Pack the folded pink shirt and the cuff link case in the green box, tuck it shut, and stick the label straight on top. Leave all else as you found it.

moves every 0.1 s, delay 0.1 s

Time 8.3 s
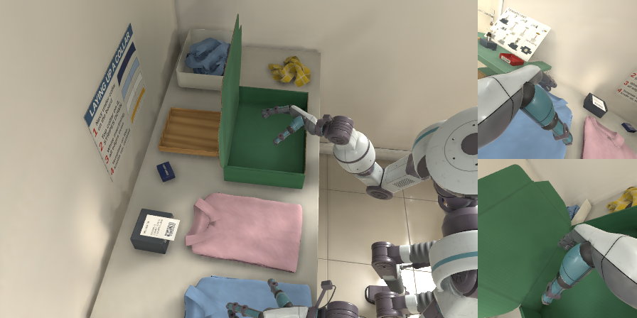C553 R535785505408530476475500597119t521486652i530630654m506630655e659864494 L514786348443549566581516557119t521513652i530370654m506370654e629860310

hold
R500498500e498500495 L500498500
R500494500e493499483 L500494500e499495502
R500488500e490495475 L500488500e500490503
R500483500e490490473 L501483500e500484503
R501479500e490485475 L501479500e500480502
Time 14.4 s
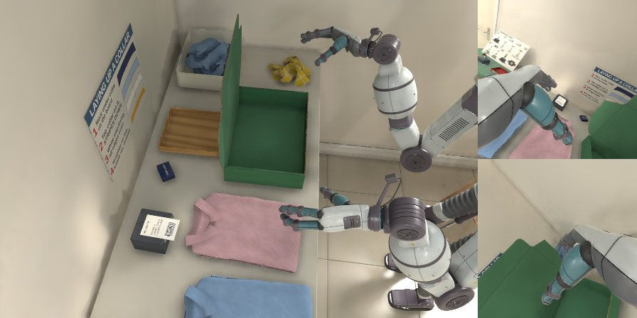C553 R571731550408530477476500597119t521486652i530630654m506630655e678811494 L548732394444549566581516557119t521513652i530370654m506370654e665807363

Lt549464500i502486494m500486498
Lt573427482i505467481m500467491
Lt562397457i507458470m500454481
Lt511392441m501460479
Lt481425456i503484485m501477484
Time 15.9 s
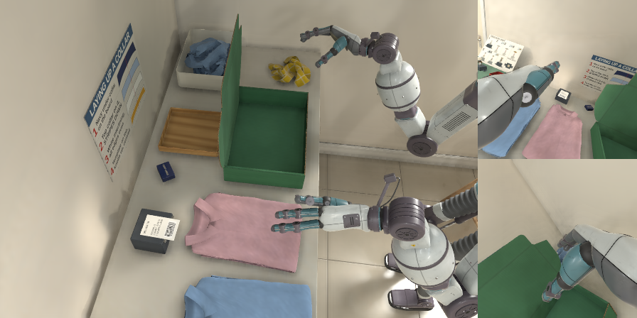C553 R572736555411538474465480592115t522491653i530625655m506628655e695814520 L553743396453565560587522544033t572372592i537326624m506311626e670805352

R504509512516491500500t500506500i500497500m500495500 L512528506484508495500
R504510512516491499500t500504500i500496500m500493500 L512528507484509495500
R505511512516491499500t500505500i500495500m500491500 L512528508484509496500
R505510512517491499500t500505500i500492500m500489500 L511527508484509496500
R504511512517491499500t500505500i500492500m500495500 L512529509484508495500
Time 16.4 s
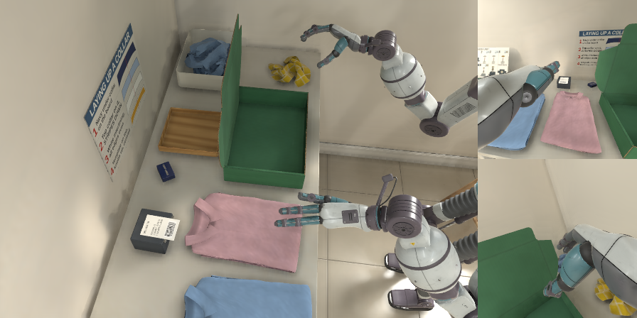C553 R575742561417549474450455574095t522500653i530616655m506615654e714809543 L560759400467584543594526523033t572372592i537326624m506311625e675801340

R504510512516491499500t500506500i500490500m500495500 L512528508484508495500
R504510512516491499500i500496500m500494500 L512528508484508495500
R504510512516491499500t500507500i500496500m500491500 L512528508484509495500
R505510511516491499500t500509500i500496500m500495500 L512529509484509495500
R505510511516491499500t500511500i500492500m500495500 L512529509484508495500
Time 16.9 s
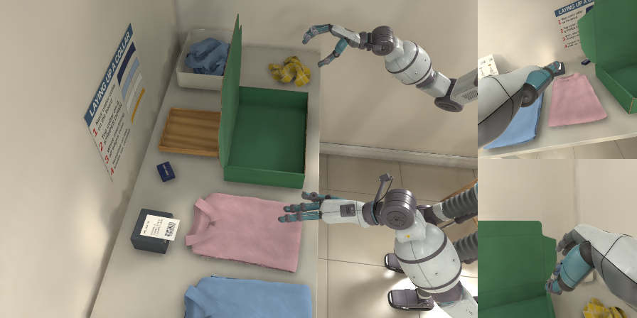C553 R577748567422558477439438549077t522509653i530607655m506606654e732796567 L567775403479596519598521501033t572372592i537326624m506311625e675796331

R504510511516491499500t500510500i500490500m500494500 L512529509484508496500
R503511512516491499500t500509500i500489500m500491500 L510529509484508496500
R504511511516491499500t500503500i500496500m500495500 L508531508485507496500
R504511511516491499500t500504500i500496500m500494500 L502533507489506497500
R504511511516491498500i500494500m500494500 L496537506493504497500
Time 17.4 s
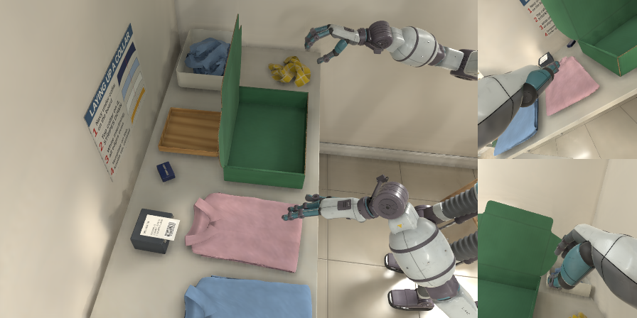C553 R580754573427566484432429517056t522520653i530596655m506598655e746772589 L572792406486599495598512483033t572372592i537326624m506311625e674794328

R504510510516491498500t499506500m500491500 L491537504497502498500
R503509509515492499500t500508500i500494500m500495500 L488535503
R502507507511494499500t500504500i500495500m500495500 L489527502
R502505504507496499500t500504500m500496500 L492517502500500501500
R501502502t500502499i500496499m500498499 L496508501
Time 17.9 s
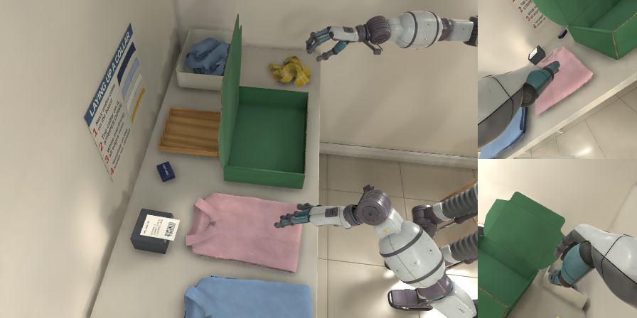C553 R582758578430570491430429492040t522527654i530587655m506588655e750746604 L567808408488599492598510481033t572372592i537326624m506311625e676796330

Rt500510498i500493498m500497499
Rt500501500i500499500m500499500
Rt500501500i500499500 L500500500
Rt500497501i500504501m500501501
Ri500502500m500500501 L500505500
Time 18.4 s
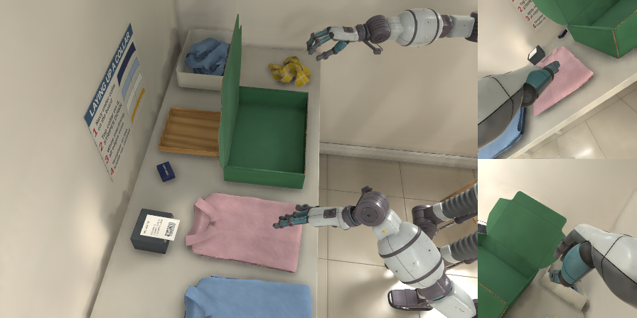C553 R582759578430571491430429491034t521531653i530584654m506586654e750745604 L567809408488599492598510481033t572372592i537326624m506311625e676796330

L500512500
Rm500499500 L501521501
L501528501
L500527501
L500522501
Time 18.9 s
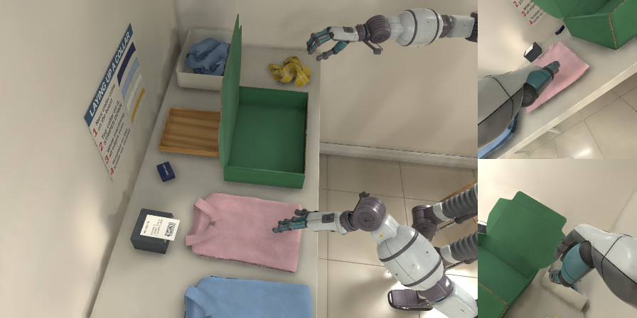C553 R582759578430571491430429491035t521530653i530585654m506586655e750745604 L567820408488599492598510481033t572372592i537326624m506311625e681798331

L500516500e505500499
L500511500
L501508499i501497496
L500507500i501498496m500501501
Li501498496
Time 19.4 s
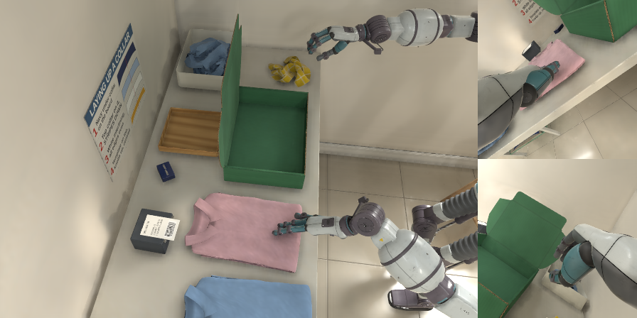C553 R582759578430571491430429491035t521530653i530585654m506586655e750745604 L567824408485599492597513481035t572372592i537323621m506310624e684799331

Li501499497
Li502499497m501502503
L501503499i502499496
L504503499
L510503498i501502499
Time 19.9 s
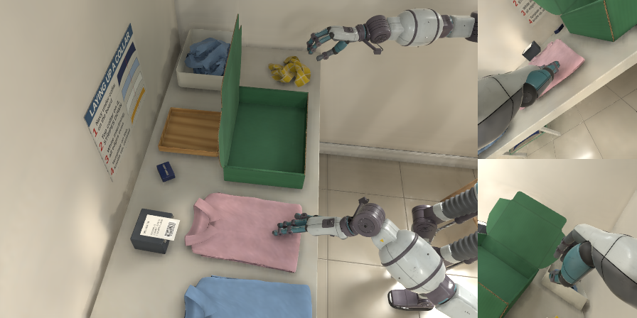C553 R582759578430571491430429491035t521530653i530585654m506586655e750745604 L568825408485599492597513481037t572372592i538322617m506308623e685799331

L517503497i501501498m500504505
L525503496m500505507
L531504494i500501500m500506507
L534504494m500508509
L535504494i500501502
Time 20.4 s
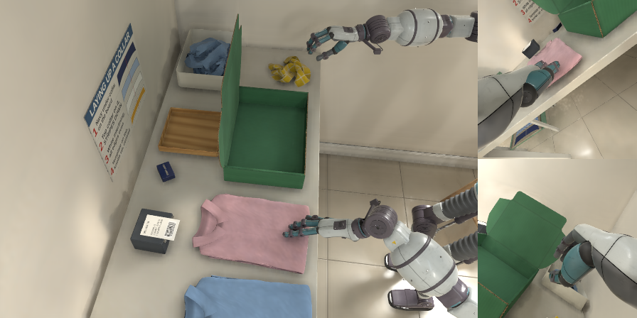C553 R582759578430571491430429491035t521530653i530585654m506586655e750745604 L580825406486599492597513481037t572372592i538322615m506307621e695797326

L531504494i500501503m501509510e521493487
L526505495e516493489
L519505496i499501504m501510511
L513504498i499502503m501510512
L508499498i499502503m501511512
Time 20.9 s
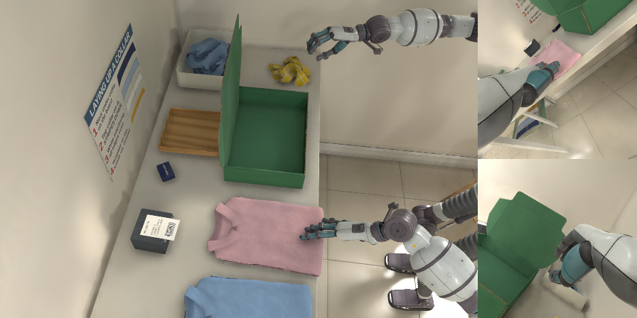C553 R582759578430571491430429491035t521530653i530585654m506586655e750745604 L592825404485599492597514481037t572372592i538321617m506307622e705794321

L504492499i499502503m501511513
L503486499500500499500i499504506m502510511
L502481499502500504500i500500501m501508508
L503481498504500510500m501501501
L504484498506500515500m499494493
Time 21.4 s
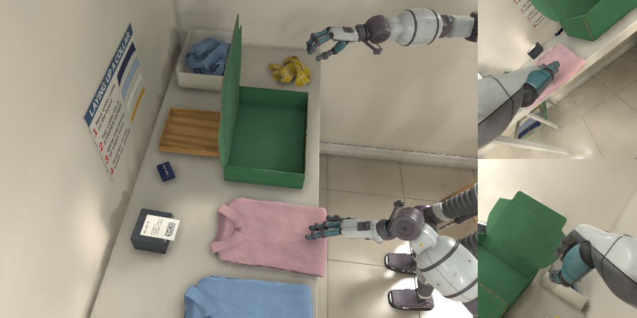C553 R582759578430571491430429491035t521530653i530585654m506586655e750745604 L593817403475597496595523481031t572372592i537323620m507318634e709793319

L505487498506501517500m499492492
L505487498506501518500m499494493e544493499
L504488498506501518500
L504489498507501518500
L504490498506500516500
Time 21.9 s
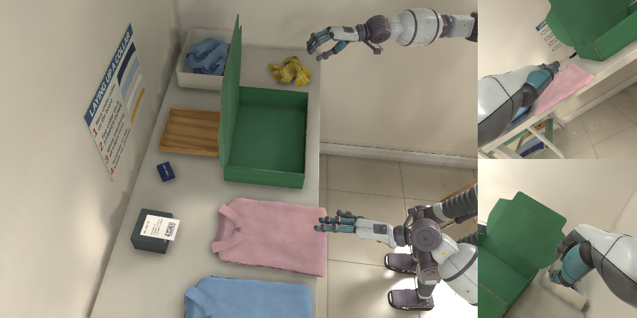C553 R582759578430571491430429491035t521530653i530585654m506586655e750745604 L594810403449586507584551484035t572372592i537323620m506311626e732790320

L504493498504500512500
L502496499502500508500
hold
hold
hold
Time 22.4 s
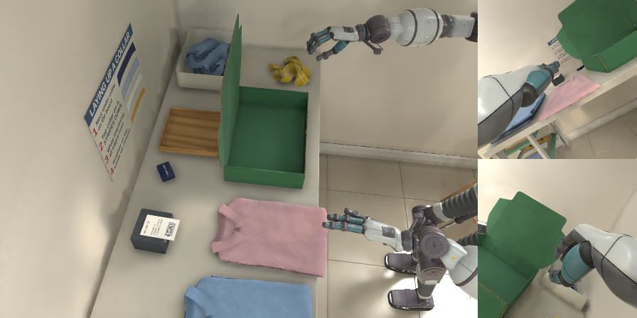C553 R582759578430571491430429491035t521530653i530585654m506586655e750745604 L595808403439579511578562486035t572372592i537323620m506310626e742791326

hold
Lt507504503i499503504m500501502
Lt525528518i497514515m500511511
Lt524564540i494532526m500530521
Lt493597556i494541529m499543525
Lt438611546m500546517
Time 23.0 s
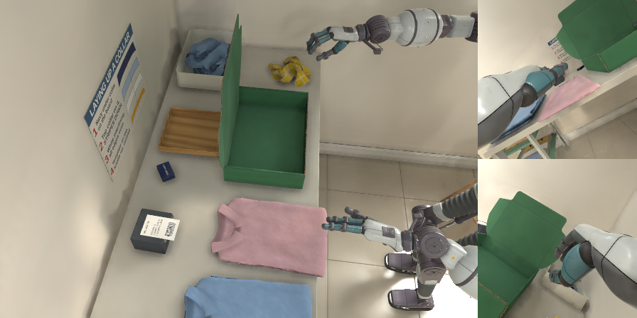C553 R582759578430571491430429491035t521530653i530585654m506586655e750745604 L595808403439579511578562486053t597411618i533344640m506330642e742791326

Lt432582524i498516508m500531508
Lt446548503i499507503
Lt481521496
Lt493509497
Lt495503499m500501500
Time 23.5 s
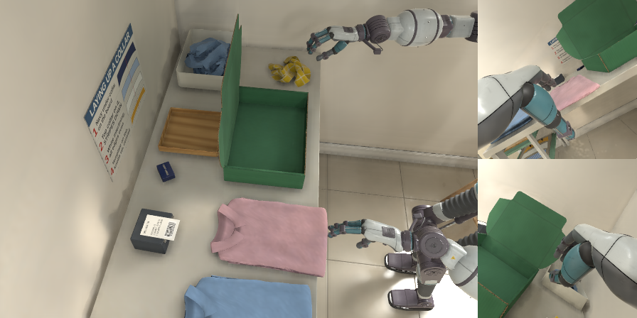C553 R582759578430571491430429491035t521530653i530585654m506586655e750745604 L595808403439579511578562486119t527512652i530369653m506369654e742791326

hold
Lt496500500
hold
hold
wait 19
L498502500501500503500t500497501i500503501m500503500
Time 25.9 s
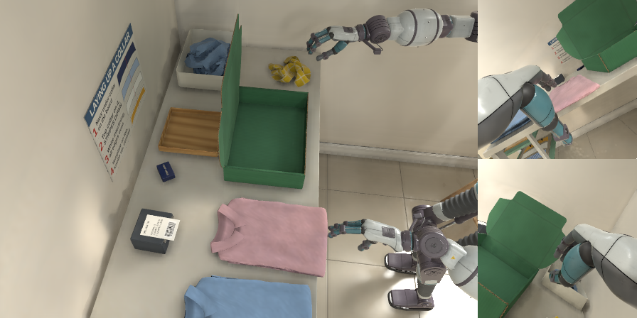C553 R582759578430571491430429491035t521530653i530585654m506586655e750745604 L595808403439579511578562486119t521514652i530370653m506370654e742791326

L496504500501500507500t500495501i500506501
L494507500502499512500m500505500e528515543
L493509500503499516500t500493501i500504501m500501500e534520563
L494510501502499516500t500498500i500502500m500502500e532521573
L495510501502499513500t500498500i500503500m500504500
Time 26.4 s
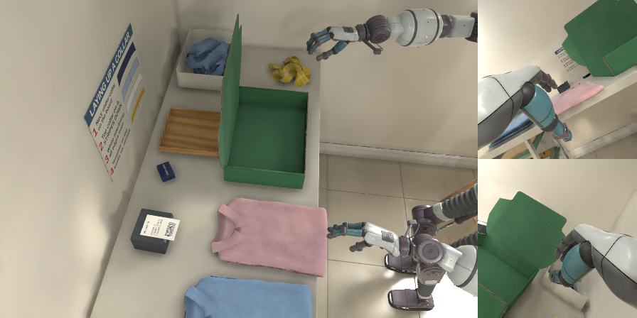C553 R582759578430571491430429491035t521530653i530585654m506586655e750745604 L591811403424564513563577489111t521506653i530376655m506374654e755799350

L495509501502499511500t500495501i500504501m500503501
L496508501501499508500t500499500i500501500m500501500
Lm500502500
hold
hold
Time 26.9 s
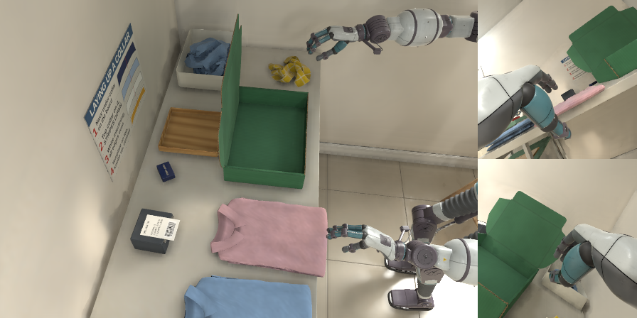C553 R582759578430571491430429491035t521530653i530585654m506586655e750745604 L590813404417555513554584491106t521505653i530379655m506378654e760804374

hold
hold
L501501501500501500500
hold
Le499499493
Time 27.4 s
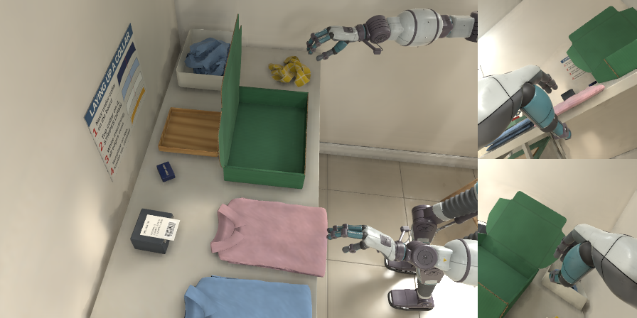C553 R582759578430571491430429491035t521530653i530585654m506586655e750745604 L590813405417555514554584490106t521505653i530379655m506378654e760804374

hold
L500500501
hold
Le499499493
hold
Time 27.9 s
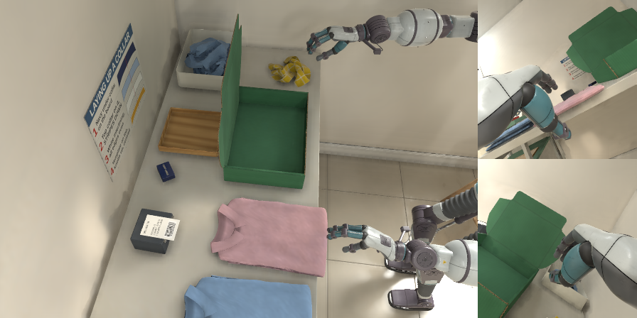C553 R582759578430571491430429491035t521530653i530585654m506586655e750745604 L590813405417554514554584491106t521505653i530379655m506378654e760804373

Le499499492
L500500501e499499492
Le498499491
hold
L500500501500500500500
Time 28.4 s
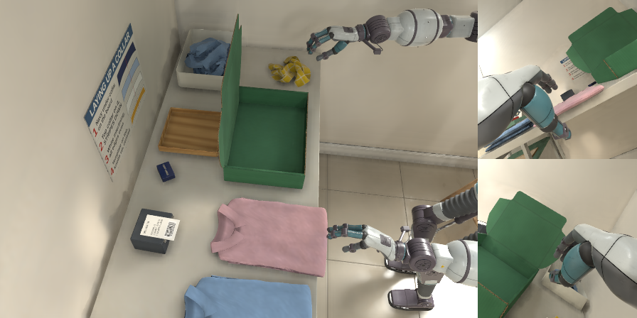C553 R582758578430571491430429491035t521530653i530585654m506586655e750745604 L590813405417554514553584491106t521505653i530379655m506378654e760803371

L498504501500500503500t500499500e494499481
L493507502502500510500t500494501i500503500m500502500e484498461
L489511500503499515500t500498500i500501500e474499450
L488512498502498515500t500496500i500504500m500505500e470501459
L489508502502500513500t500497500i500505500m500505500e472503474
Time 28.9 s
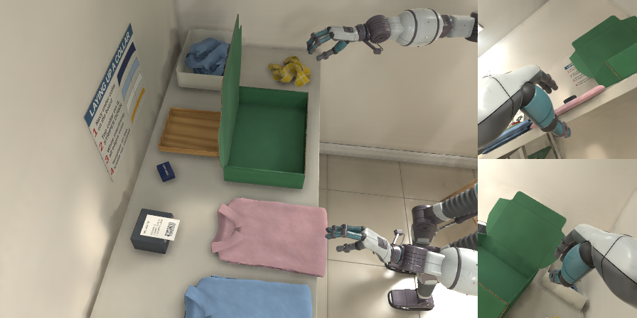C553 R582759578430571491430429491035t521530653i530585654m506586655e750745604 L586816405409539514538592494100t521502653i530381655m506381654e751803355

L489505503502500512500t500496500m500505500e473504483
L489505503501500511500t500496500i500504500m500505500e475505490
L488505502501500509500i500505500m500505500e476506495
L490503501501500507500t500497500m500505500
L493502501501500505500t500497500i500505500m500505500
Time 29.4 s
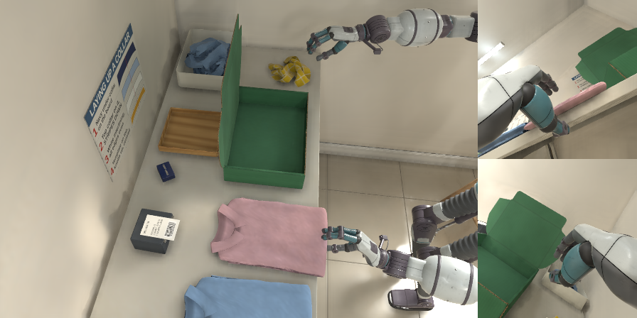C553 R582759578430571491430429491035t521530653i530585654m506586655e750745604 L580817406403521515520598497087t522496654i530389655m506389654e738806350

L496501501501500503500t500496500i500504500m500504500
hold
Lt500500499i500501500m499500500
Lt500495500i500504500m500502500
Lt499500500i500501500m500501500
Lt500497500i500503500m500504500
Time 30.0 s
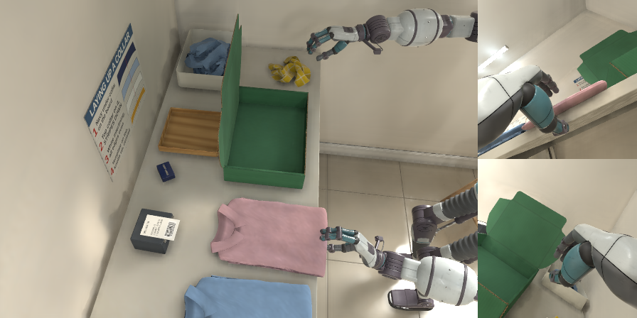C553 R582759578430571491430429491035t521530653i530585654m506586655e750745604 L579818406403518515518598498077t522492653i530394655m506393654e736806350

Lt500496500i500502500m500501500
Lt501487500i500508500m500504500
Lt500499500i500501500m500501500
Lt500496500i500503500m500503500
Lt499502500i500499500m500502500
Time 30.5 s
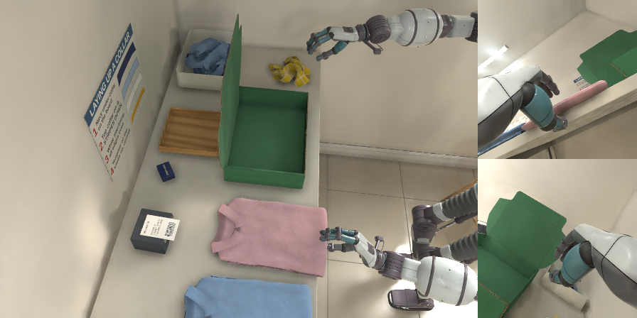C553 R582759578430571491430429491035t521530653i530585654m506586655e750745604 L579818406403518515518598498066t522485653i530399655m506397654e736806350

Lt500499500i500502500
Lt500498500i500502500m500504500
Lt500497500m500501500
Lt500490499i500506499m500503499
Lt500498500i500503500m500502500
Li500501500m500501500
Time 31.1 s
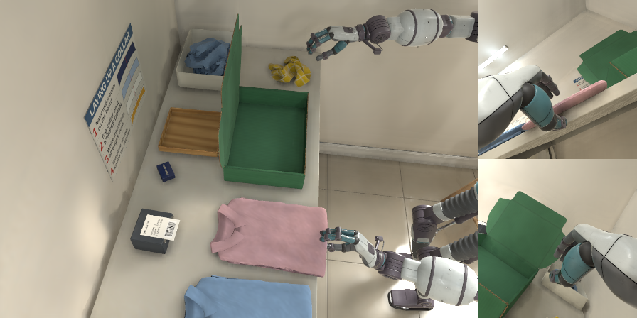C553 R582759578430571491430429491035t521530653i530585654m506586655e750745604 L579818406403518515518598498055t522478653i530404654m506401654e736806350

Lt500496500i500503500m500503500
Lt500499500i500501500m500501500
Lt500498500i500502500m500504500
Lt500497500i500504500m500504500
Lm500504500
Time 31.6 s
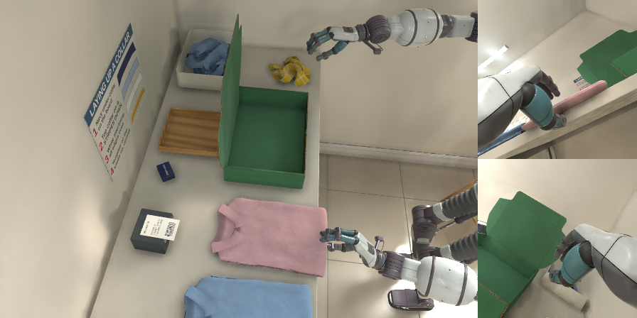C553 R582759578430571491430429491035t521530653i530585654m506586655e750745604 L579818406403518515518598498051t522477653i530406654m506405654e736806350

Lt500496500i500505500m500504500
Lt500496500i500504500m500504500
Li500504500m500504500
Lt500496500i500504500m500504500
Lt500496500i500504500m500504500
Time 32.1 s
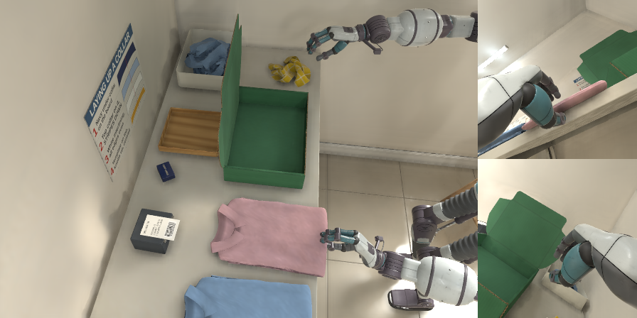C553 R582759578430571491430429491035t521530653i530585654m506586655e750745604 L579818406403518515518598498039t522472653i529413654m506411654e736806350

Li500504500m500504500
Lt500496500i500504500m500504500
Lt500496500i500504500m500504500
Lt499496500i500504500m500504500
Lt499496500i500504500m500504500
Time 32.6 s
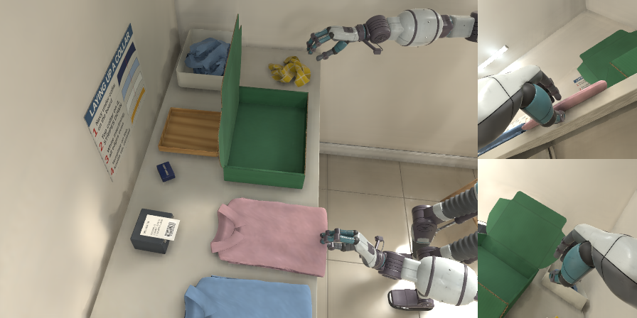C553 R582759578430571491430429491035t521530653i530585654m506586655e750745604 L579818406403518515518598498028t522466653i529419654m506417654e736806350

Lt500496500i500504500m500504500
Lt500496500i500504500m500504500
Lt500495500i500505500m500504500
Lt500501500i501500500m500504500
Lt500501500m500504501
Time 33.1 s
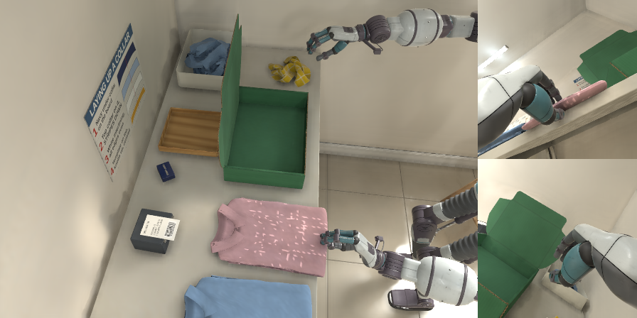C553 R582759578430571491430429491035t521530653i530585654m506586655e750745604 L579818406403518515518598498019t521463654i530424655m506423654e736806350

Lm500501500
Lt501489497i500507498
Lt502480495i499512497m500502498
Lt502476493i499515496m500505498
Lm500506497
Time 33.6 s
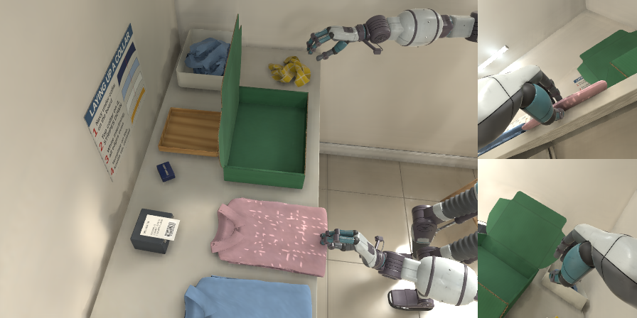C553 R582759578430571491430429491035t521530653i530585654m506586655e750745604 L579817406403518515518598498016t522461653i530424655m506423654e736806350

Li499515495
Lm500507497
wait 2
L499497500499501499500
L497492500499502498500
L495484500499503497500
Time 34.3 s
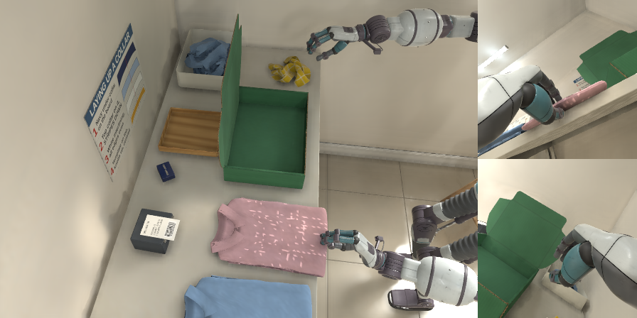C553 R582759578430571491430429491035t521530653i530585654m506586655e750745604 L579817406403518516518598497016t521461653i529425655m506424654e736806349

L493477500499505495500
L490468501499507493500
L486460501498507492500
L481455503498506491500t502482494
L476453504497505491500
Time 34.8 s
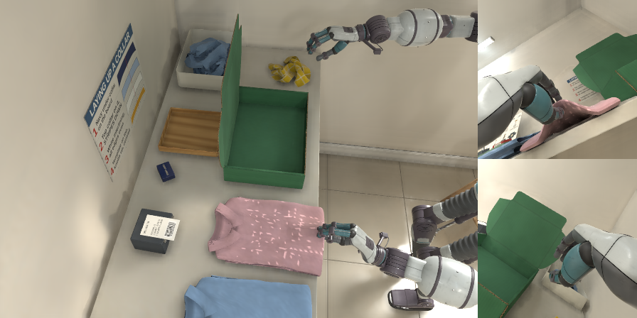C553 R582759578430571491430429491035t521530653i530585654m506586655e750745604 L573802407408531525530595492014t521459652i529424655m506423654e734805346

L471452505497503491500
L468453505497501491500
L467453505498500491500
L467453505498500491500
L467453505497499491500t501484495i500516494e436511536
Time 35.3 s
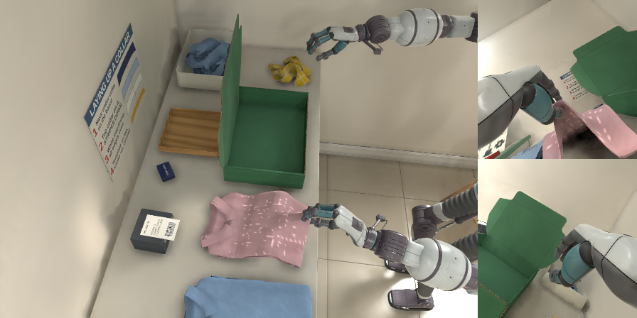C553 R582759578430571491430429491035t521530653i530585654m506586655e750745604 L557778410416548526546588486014t522458652i529424655m506423654e715817374

L467453505497499490500e429501504
L468452504497500490500e424492480
L469450503497500491500e422485475
L472451504497500491500e422481484
L475449505497501491500e421476494
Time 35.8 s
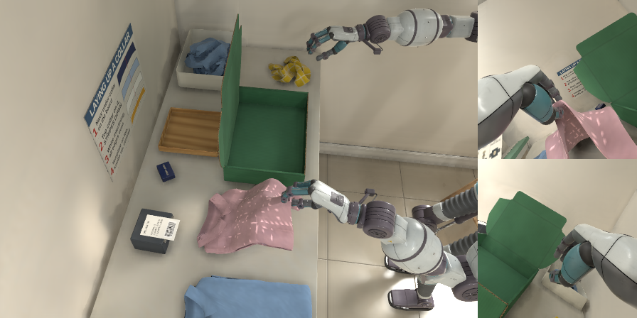C553 R582759578430571491430429491035t521530653i530585654m506586655e750746604 L540753412426564523561577481014t521458652i529424655m506423654e675812370

L478447505497502490500
L480445503497502490500
L483444502497502490500
L486445503497503490500e431453498
L488447505496504491500e438452501
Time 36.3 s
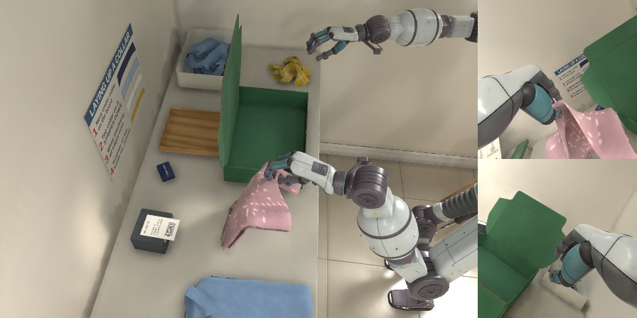C553 R582759578430571491430429491035t521530653i530585654m506586655e750746604 L529726414441578520574563475014t521458652i529424655m506423654e634792368

L491451509497505492500
L494459514497508493500
L496466518497510495500
L499474523498512497500
L501481528499515497500
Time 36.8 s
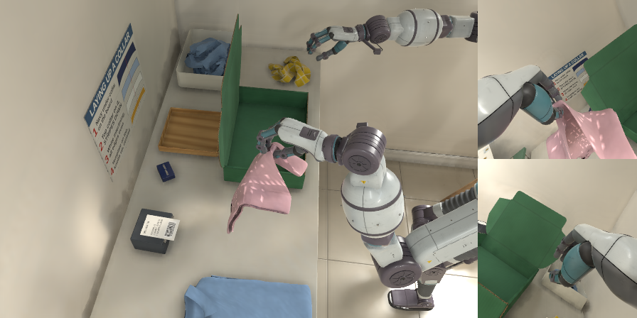C553 R582759578430571491430429491035t521530653i530585654m506586655e750746604 L526704421455586522577550461014t521458652i529424655m506423654e612770370

L503488532499517498500
L505491536499518499500
L506494538500519500500e490491520
L506494538500519500500e490491522
L506494538500519499500t501485495i500516494m500508496
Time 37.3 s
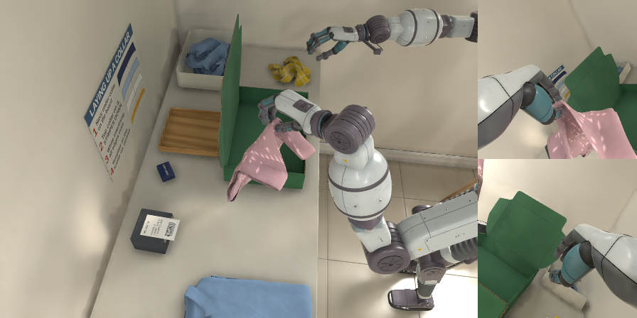C553 R582759578430571491430429491035t521530653i530585654m506586655e750745604 L529699440466588532562547437014t521458652i529425655m506423654e605763379

L506493538500519499500e489484510
L506493538500519499500e489481502
L505494537500519499500e489481505
L505494538500519499500e489479504
L505495539500518499500e489478506
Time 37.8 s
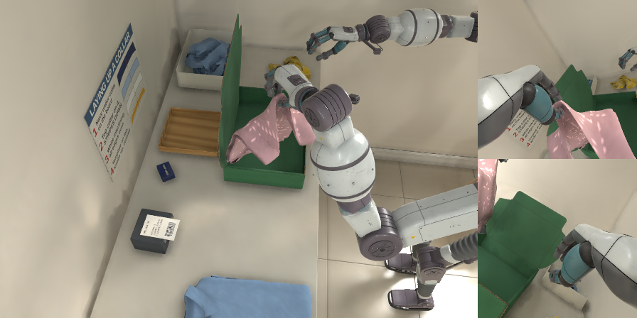C553 R582759578430571491430429491035t521530653i530585654m506586655e750745604 L533696460481590540537544418014t521459652i530425654m505424654e599752382

L504495540500517500500e489477504
L504496541500516500500e489478509
L503496542500514499500e489476509
L503497544501513499500e489473506
L502498544501512500500e490473507
